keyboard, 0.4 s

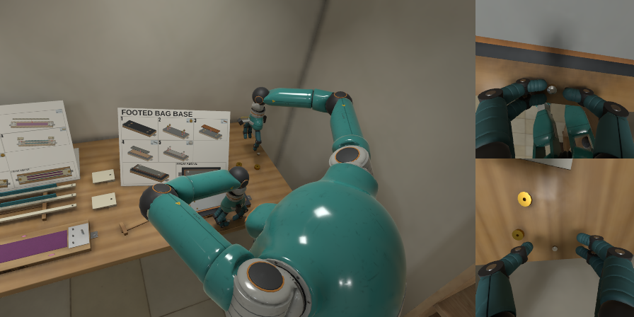R 174 811 1037, 0 100 1, -36 -1 93, 68, tips 0 -43 146, 12 42 146, -12 41 147. L 93 896 654, 1 100 0, 88 -1 47, 22, tips 0 20 130, 12 -19 131, -12 -19 131. Base. Camera 1700, 9 66 74, 99 -14 0

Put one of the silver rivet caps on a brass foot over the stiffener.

L> f3
